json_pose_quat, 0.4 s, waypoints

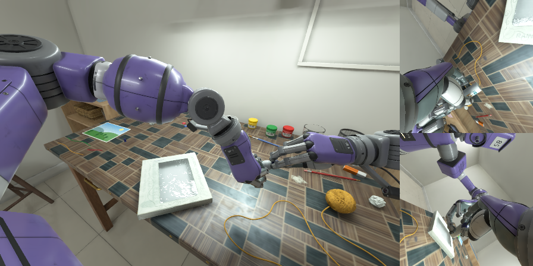R 551 31 906, -2 78 -62, -63 47 62, 8, tips 14 35 123, 24 57 125, 5 58 125, -10 43 56. L 547 72 877, 76 -40 -51, 65 47 60, 17, tips 16 -30 125, 24 -62 125, 8 -62 125, -10 -43 56. Camera 210 46 1152, 75 44 -50, 51 -86 0
{"right": {"position": [0.551, 0.031, 0.906], "rotation": [0.136, -0.303, 0.847, 0.415], "gripper": 0.008, "thumb": [0.014, 0.035, 0.123], "index": [0.024, 0.057, 0.125], "middle": [0.005, 0.058, 0.125], "ring": [-0.010, 0.043, 0.056]}, "left": {"position": [0.547, 0.072, 0.877], "rotation": [0.490, 0.510, 0.703, 0.072], "gripper": 0.017, "thumb": [0.016, -0.030, 0.125], "index": [0.024, -0.062, 0.125], "middle": [0.008, -0.062, 0.125], "ring": [-0.010, -0.043, 0.056]}}

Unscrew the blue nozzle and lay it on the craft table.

{"right": {"position": [0.551, 0.034, 0.907], "rotation": [0.172, -0.380, 0.815, 0.401], "gripper": 0.000, "thumb": [0.015, 0.048, 0.119], "index": [0.022, 0.047, 0.121], "middle": [0.006, 0.051, 0.122]}, "left": {"position": [0.547, 0.072, 0.878], "gripper": 0.002, "thumb": [0.018, -0.059, 0.114], "index": [0.022, -0.050, 0.121], "middle": [0.006, -0.047, 0.118]}}
